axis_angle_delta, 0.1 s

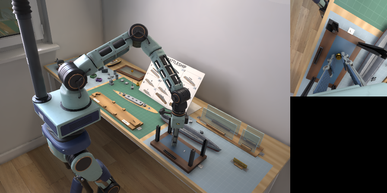R 368 -367 44, 0 0 -100, 74 68 0, 23. Base. Camera -414 -934 936, 58 60 -55, 73 -68 4

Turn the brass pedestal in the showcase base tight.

position: 0.0 0.0 0.0; rotation: -0.07 -0.07 1.00 0.1; gripper: 3.3
base: 0.0 0.0 0.0
